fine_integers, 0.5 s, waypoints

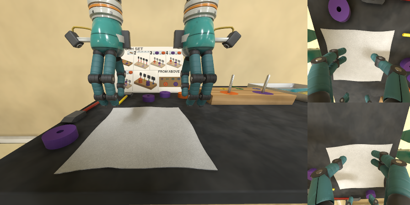R 434 -87 87, -1 0 -100, -100 -1 1, 59, tips 0 -39 146, 12 38 147, -12 38 147. L 433 93 87, -1 1 -100, 100 -1 -1, 59, tips 0 39 146, 12 -37 147, -12 -38 147. Base. Head 0 20. Camera 192 1 155, 94 0 -34, 0 -100 0
43378,-8659,8716,22228,-22083,-142,5934,0,-3865,14564,1152,3778,14683,-1151,3779,14654,43324,9346,8662,-22246,-21948,40,5914,0,3855,14553,1152,-3745,14680,-1151,-3793,14684,0,0,0,7,3502

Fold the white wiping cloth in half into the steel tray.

43390,-8738,8701,22233,-22088,-155,5960,0,-3894,14567,1152,3786,14676,-1152,3788,14647,43337,9266,8664,-22241,-21942,30,5957,0,3878,14554,1151,-3790,14622,-1151,-3818,14660,-65,877,1,7,3504
